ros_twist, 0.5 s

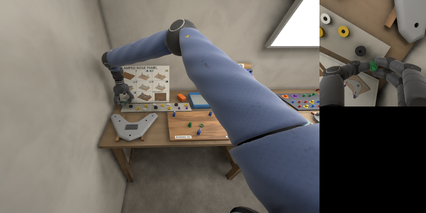R 890 137 42, -1 0 -100, -30 95 0, 6, tips 0 -17 159, 15 14 160, -15 10 159. Base. Camera 143 -16 599, 76 -13 -64, -17 -99 0

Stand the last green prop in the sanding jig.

twist: {linear: {x: -0.091, y: -0.155, z: 0.063}, angular: {x: 0.00, y: -0.01, z: -0.09}}
gripper: {position: 0.000}
thumb: {thumb_x: 0.000, thumb_y: 0.003, thumb_z: -0.001}
index: {index_x: 0.000, index_y: -0.003, index_z: -0.002}
middle: {middle_x: 0.000, middle_y: 0.000, middle_z: 0.000}
cmd_vel: {linear: {x: 0.000, y: 0.000}, angular: {z: 0.000}}
